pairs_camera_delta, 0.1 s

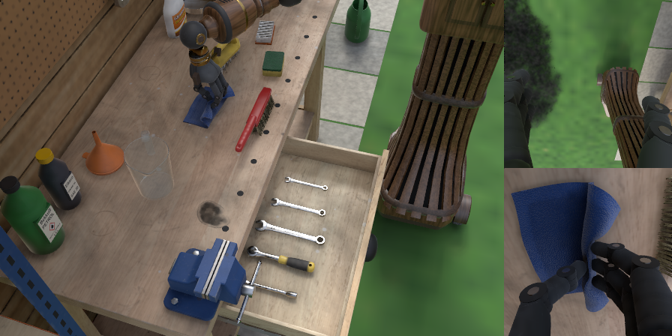R -122 -216 1634, 18 66 73, 91 18 -38, 4, tips 0 -11 145, 23 13 147, 0 11 150, -23 11 146. L 900 -135 1200, 5 62 78, -95 -22 23, 126, tips 0 76 145, 23 -74 147, 0 -74 147, -23 -74 147. Camera 1350, -5 -62 -78

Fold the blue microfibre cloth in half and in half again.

R: position x=-18 y=+0 z=+11 rotation rx=-1.0 ry=+1.9 rz=-1.4 grip=-4 thumb thumb_x=+0 thumb_y=+5 thumb_z=-1 index index_x=+0 index_y=+0 index_z=+0 middle middle_x=+0 middle_y=-4 middle_z=-1 ring ring_x=+0 ring_y=+2 ring_z=+1 | L: position x=+1 y=-1 z=+0 rotation rx=+0.0 ry=-0.1 rz=+0.0
